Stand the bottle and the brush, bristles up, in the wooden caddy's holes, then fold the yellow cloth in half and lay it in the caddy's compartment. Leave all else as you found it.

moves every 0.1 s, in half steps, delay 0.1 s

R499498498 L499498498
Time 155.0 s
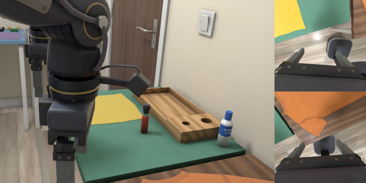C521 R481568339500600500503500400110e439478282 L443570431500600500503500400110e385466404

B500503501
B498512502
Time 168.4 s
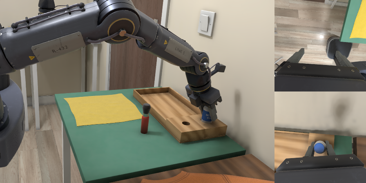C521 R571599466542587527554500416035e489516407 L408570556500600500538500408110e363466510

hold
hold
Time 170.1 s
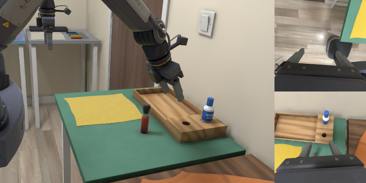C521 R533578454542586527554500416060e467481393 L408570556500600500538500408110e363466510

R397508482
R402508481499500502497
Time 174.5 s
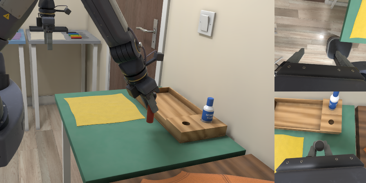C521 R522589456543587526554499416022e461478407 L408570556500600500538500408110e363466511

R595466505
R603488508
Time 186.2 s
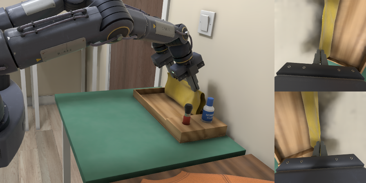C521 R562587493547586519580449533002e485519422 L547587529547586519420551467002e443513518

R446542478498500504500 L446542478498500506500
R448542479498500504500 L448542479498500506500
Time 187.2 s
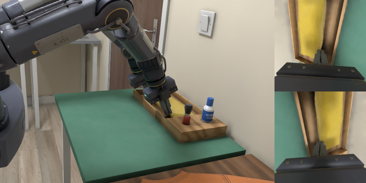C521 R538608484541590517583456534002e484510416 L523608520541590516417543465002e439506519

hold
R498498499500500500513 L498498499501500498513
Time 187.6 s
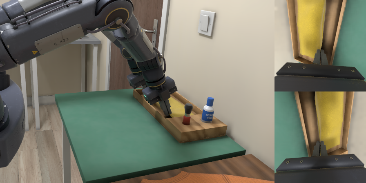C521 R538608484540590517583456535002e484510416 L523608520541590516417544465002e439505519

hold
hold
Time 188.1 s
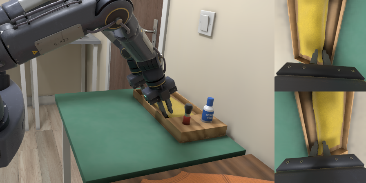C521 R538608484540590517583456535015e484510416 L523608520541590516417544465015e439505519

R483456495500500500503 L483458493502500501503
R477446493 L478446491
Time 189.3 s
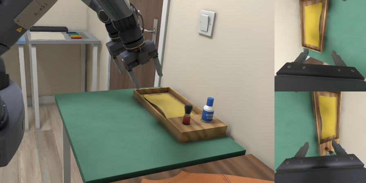C521 R517574475541590517583456534080e469484401 L502575511541590516417544466080e414479516

L498498499
hold
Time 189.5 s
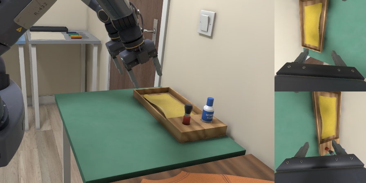C521 R517575476541590517583456534080e469484401 L502575511541590516417544466080e414479516

hold
hold
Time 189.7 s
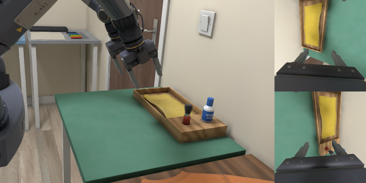C521 R517575476541590517583456534080e469484401 L502575511541590516417544466080e414478516

hold
hold
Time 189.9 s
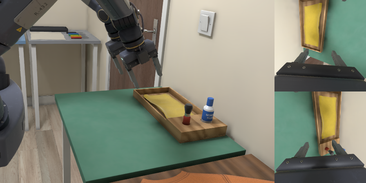C521 R517575476541590517583456534080e469484401 L502575511541590516417544466080e414478516

hold
hold
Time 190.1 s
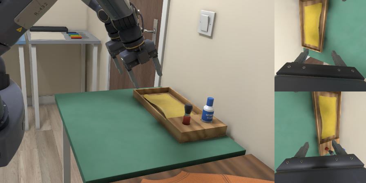C521 R517575476541590517583456534080e469484401 L502575511541590516417544466080e414478516

hold
hold
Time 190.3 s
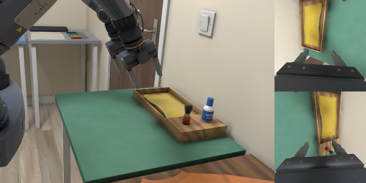C521 R517575476541590517583456534080e469484401 L502575511541590516417544466080e414478516

hold
hold
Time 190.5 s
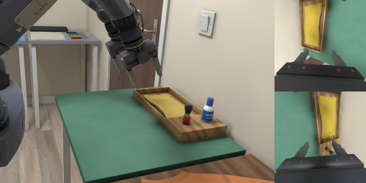C521 R517575476541590517583456534080e469484401 L502575511541590516417544466080e414478516

done
